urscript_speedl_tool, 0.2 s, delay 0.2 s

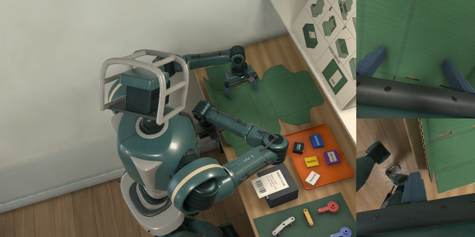R -84 1533 996, 18 98 3, 96 -18 21, 0. L 33 1576 1254, 4 99 -12, -96 0 -29, 108. Base. Camera 1591, -13 80 58, 99 16 0

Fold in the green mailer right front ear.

speedl(in_tool([0.001, 0.004, 0.008, -0.02, 0.02, 0.01]), a=5) # right
rq_move(255) # right
speedl(in_tool([0.000, 0.000, 0.000, 0.00, 0.00, 0.00]), a=5) # left
rq_move(0) # left
set_base([0.000, 0.000, 0.00])
